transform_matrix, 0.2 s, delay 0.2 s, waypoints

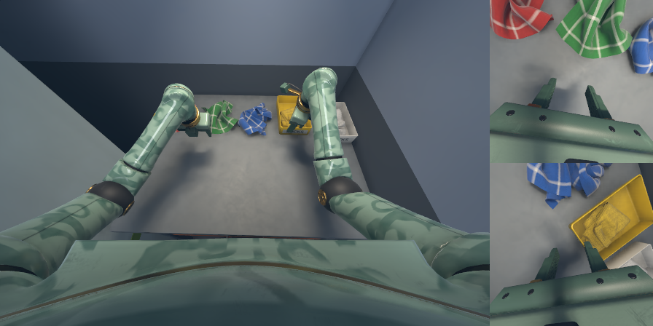R 574 -187 911, 27 6 -96, 89 -40 22, 49. L 537 169 895, 31 -1 -95, -3 -100 0, 57. Base. Head 0 60. Camera 123 0 1384, 50 0 -87, 0 -100 0
right matrix: 0.368 0.890 0.269 0.574 0.916 -0.397 0.061 -0.187 0.161 0.224 -0.961 0.911; gripper: 0.049
left matrix: 0.952 -0.031 0.306 0.537 -0.029 -1.000 -0.012 0.169 0.306 0.002 -0.952 0.895; gripper: 0.057
base: 0.000 0.000 0.000
head: -0.001 1.049

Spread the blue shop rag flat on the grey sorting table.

right matrix: 0.560 0.787 0.260 0.569 0.775 -0.608 0.172 -0.194 0.294 0.105 -0.950 0.904
left matrix: 0.951 -0.036 0.307 0.547 -0.033 -0.999 -0.017 0.134 0.307 0.006 -0.952 0.894
head: -0.006 1.048
